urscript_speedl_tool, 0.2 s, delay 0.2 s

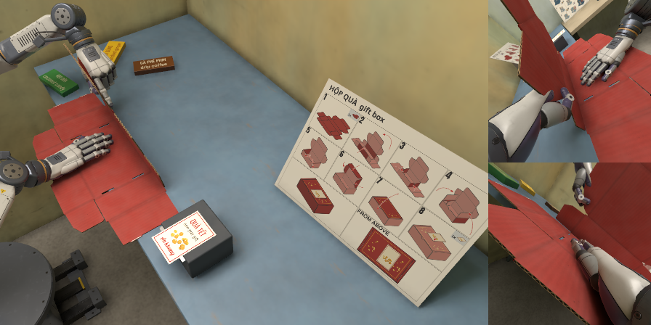R -455 859 726, 30 89 33, 60 -45 66, 29, tips 51 105 74, 27 144 96, 5 154 102, -17 145 97, -40 123 85. L -421 737 903, 3 100 -4, -64 5 76, 0, tips 37 -84 80, 30 -146 94, 6 -40 64, -10 -38 59, -22 -38 55. Camera 1604, 0 76 65, 100 1 0

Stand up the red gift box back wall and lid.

speedl(in_tool([-0.012, 0.055, -0.105, 0.01, 0.00, -0.01]), a=5) # right
rq_move(191) # right
set_thumb([-0.001, 0.005, 0.000]) # right
set_index([-0.003, -0.005, 0.004]) # right
set_middle([-0.003, 0.003, -0.005]) # right
set_ring([-0.003, 0.005, -0.004]) # right
set_little([0.000, 0.000, 0.000]) # right
speedl(in_tool([-0.095, 0.008, 0.054, 0.26, -0.03, -0.11]), a=5) # left
rq_move(255) # left
set_thumb([0.006, -0.001, -0.004]) # left
set_index([-0.027, 0.014, 0.018]) # left
set_middle([0.000, 0.000, 0.000]) # left
set_ring([0.000, 0.000, 0.000]) # left
set_little([0.000, 0.000, 0.000]) # left
